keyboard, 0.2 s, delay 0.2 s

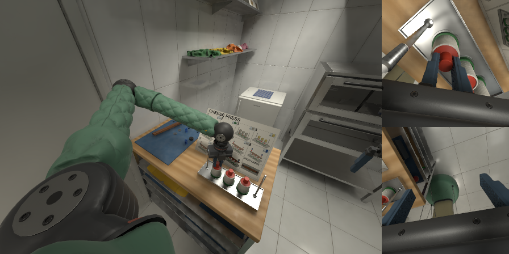R 565 341 219, 0 100 0, 74 0 -67, 110. L 136 539 438, 0 100 0, 100 0 7, 21. Base. Head 42 34. Camera 1541, 0 57 82, 100 1 0

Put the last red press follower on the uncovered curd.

L> z11
